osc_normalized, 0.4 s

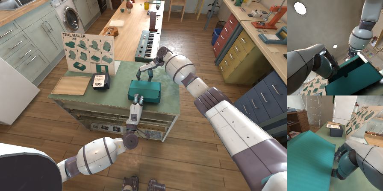R 728 90 840, -37 5 -93, 13 99 0, 37, tips 20 30 153, 29 87 154, 5 87 154. L 527 89 907, 97 2 -25, -25 1 -97, 0, tips 17 -53 151, 32 -60 154, 5 -64 155. Base. Head 8 55. Camera 140 10 1504, 57 8 -82, 14 -99 0

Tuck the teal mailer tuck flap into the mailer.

[0.000, 0.000, 0.000, 0.000, 0.000, 0.000, 0.36, 0.013, 0.000, 0.005, 0.000, 0.000, 0.000, 0.000, 0.000, 0.000, 0.083, 0.006, -0.098, -0.012, 0.176, -0.002, 1.00, 0.008, -0.005, -0.001, -0.010, -0.007, -0.002, 0.004, -0.006, -0.002, 0.000, 0.000, 0.000, 0.000, 0.000]
